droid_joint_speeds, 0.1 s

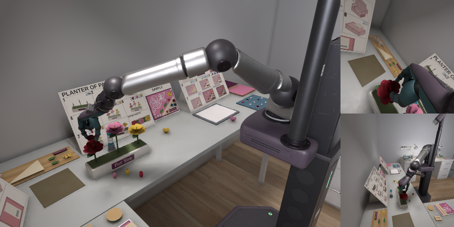R joints -71 61 -32 51 9 37 31, 499 603 174, 4 2 -100, 89 45 5, 17, tips 15 24 124, 15 68 125, 7 44 72, -10 40 64, -22 39 58. Torso joints 655. Base. Camera -281 906 645, 67 -60 -44, -68 -74 -2

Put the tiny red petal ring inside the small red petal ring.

[0.00, 0.00, 0.00, 0.00, 0.00, 0.00, 0.00, 0.86, 0.000, 0.000, 0.000, 0.000, 0.000, 0.000, 0.000, 0.000, 0.000, 0.000, 0.000, 0.000, 0.000, 0.000, 0.000, 0.000, 0.000, 0.000, 0.00]
